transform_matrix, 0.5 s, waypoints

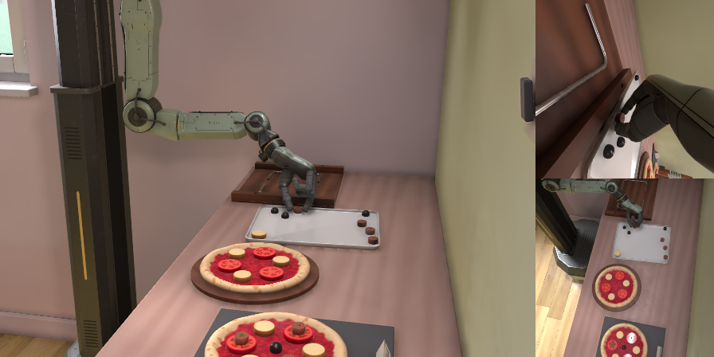R 515 -99 823, 5 -61 -79, 100 9 0, 10, tips 20 36 149, 21 77 150, 8 52 90, -13 48 80. Camera 703 -1716 1404, -16 94 -30, 99 17 0
matrix: -0.073 0.996 0.050 0.515 0.789 0.088 -0.608 -0.099 -0.610 -0.004 -0.793 0.823; gripper: 0.010; thumb: 0.020 0.036 0.149; index: 0.021 0.077 0.150; middle: 0.008 0.052 0.090; ring: -0.013 0.048 0.080

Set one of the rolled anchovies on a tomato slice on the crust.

matrix: -0.074 0.996 0.049 0.514 0.790 0.088 -0.607 -0.102 -0.609 -0.006 -0.793 0.843; gripper: 0.005; thumb: 0.020 0.039 0.148; index: 0.021 0.074 0.149; middle: 0.008 0.052 0.085; ring: -0.014 0.049 0.076
